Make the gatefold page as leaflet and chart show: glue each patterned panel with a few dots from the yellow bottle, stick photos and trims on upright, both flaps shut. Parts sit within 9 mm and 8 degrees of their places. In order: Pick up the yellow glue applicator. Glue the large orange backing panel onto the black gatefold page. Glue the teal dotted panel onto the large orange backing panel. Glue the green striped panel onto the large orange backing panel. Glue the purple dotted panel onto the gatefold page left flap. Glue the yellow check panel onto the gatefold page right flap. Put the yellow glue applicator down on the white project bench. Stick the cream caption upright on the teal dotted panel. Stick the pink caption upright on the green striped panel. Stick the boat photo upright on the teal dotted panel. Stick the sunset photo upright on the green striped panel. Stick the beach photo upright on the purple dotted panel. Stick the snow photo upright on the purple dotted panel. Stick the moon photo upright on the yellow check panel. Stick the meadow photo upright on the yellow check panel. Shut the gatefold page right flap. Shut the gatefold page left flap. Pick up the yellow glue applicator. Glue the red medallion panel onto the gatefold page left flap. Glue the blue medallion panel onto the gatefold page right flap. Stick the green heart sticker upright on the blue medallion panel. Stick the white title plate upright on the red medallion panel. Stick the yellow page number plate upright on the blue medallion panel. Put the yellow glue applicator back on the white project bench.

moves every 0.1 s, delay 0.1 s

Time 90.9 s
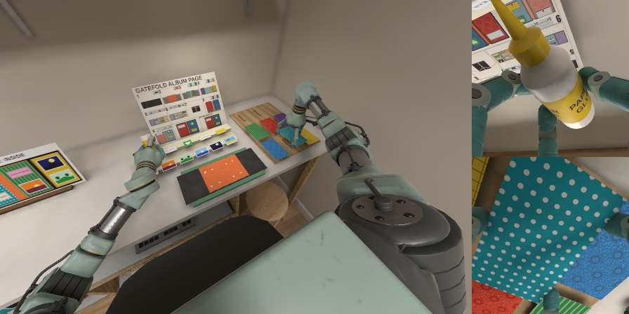C549 R571633403500600501413500450106t500434646i550530646m449531647e586583334 L414614366472518594407519469034t500535647i519491645m485488644e402617247 E471549

hold
hold
hold
R490489493
R479480487
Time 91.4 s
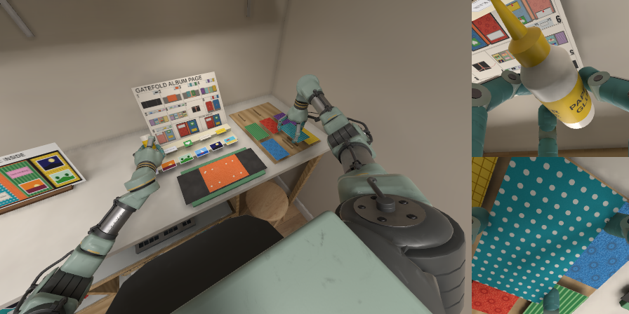C549 R571630403500600500413500450106t500434646i550530646m449531647e586581334 L414614366472518594407519469034t500535647i519491645m485488644e402617247 E471549

R462477477
R448483469
R438490463
R435494461
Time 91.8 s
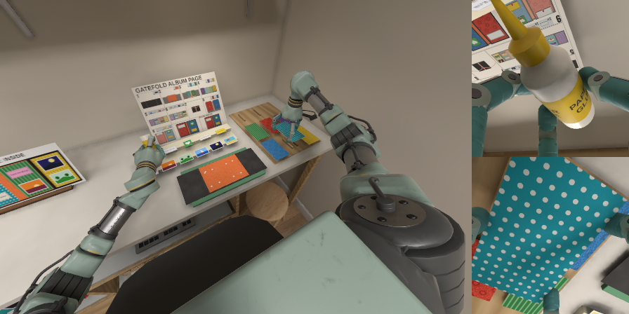C549 R557624395500600501413501450106t500434646i550530646m449531647e589580333 L414614366472518594407519469034t500535647i519491645m485488644e402617247 E471549

R434496461499501500500
R433497462e478504509
R433499462e472505511
R433499462500501501500e468506512
